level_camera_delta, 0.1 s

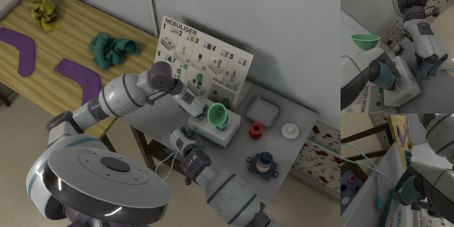R -47 1387 646, 37 72 59, -81 -7 59, 1, tips 21 44 153, 24 73 155, 9 56 79. L -13 1326 700, 19 98 11, -80 9 59, 0, tips 21 -50 152, 26 -67 155, 9 -54 85. Base. Camera 2220, -8 88 47, 100 9 0

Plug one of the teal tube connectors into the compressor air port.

R500500500500500500499t504519493i503483494m500500500 L500500500500500500500t500498500i500503499m500500500 B500500500
